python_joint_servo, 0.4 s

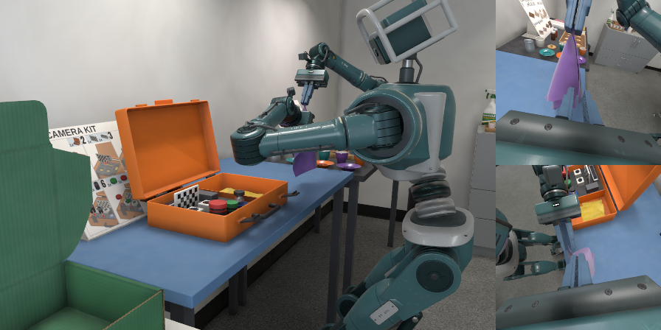R joints 108 64 -74 107 -51 90 -34, 390 -200 315, 4 56 -83, 100 -6 1, 2. L joints 79 24 -74 113 94 -39 -10, 363 -140 226, -5 -91 -41, -100 5 0, 17. Torso joints 335. Base. Camera -136 1273 417, 44 -87 -21, -89 -46 1
right.servo_j([1.878, 1.123, -1.291, 1.864, -0.895, 1.562, -0.590])
right.gripper.move(0.002)
left.servo_j([1.371, 0.421, -1.289, 1.971, 1.641, -0.685, -0.169])
left.gripper.move(0.017)
torso.move(0.335)
base.move(0.000, 0.000, 0.000)

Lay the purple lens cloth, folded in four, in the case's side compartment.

right.gripper.move(0.003)
left.servo_j([1.371, 0.422, -1.288, 1.969, 1.643, -0.686, -0.172])
left.gripper.move(0.009)
